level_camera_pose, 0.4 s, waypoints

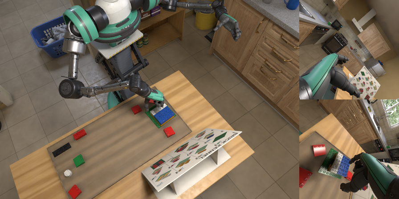R -10 995 537, -3 95 -32, 90 16 39, 48, tips 15 4 124, 16 90 125, 6 44 74, -10 40 66, -22 39 60. L 373 825 881, -43 2 -90, -90 -2 43, 96, tips 15 12 123, 21 -106 124, 4 -106 125, -13 -107 122, -28 -104 102. Base. Camera 2014, -3 86 50, 100 4 0
R497749384497595468590516539048t500500500i500500500m500500500r500500500l500500500 L593706470457502410410498543096t500500500i500500500m500500500r500500500l500500500 B500500500

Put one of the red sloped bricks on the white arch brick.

R495750397491599504598509515047t500501500i499500500
